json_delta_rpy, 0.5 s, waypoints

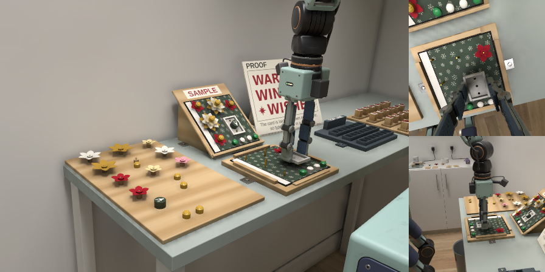R 431 -301 51, 0 0 -100, -8 -100 0, 43. Base. Camera 1 422 363, 66 -67 -34, -70 -71 4

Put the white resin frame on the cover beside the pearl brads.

{"arm": {"position": {"x": 0.0, "y": 0.6, "z": -3.7}, "rotation": {"roll": 0.1, "pitch": 0.2, "yaw": 0.8}, "grip": 0.27}}
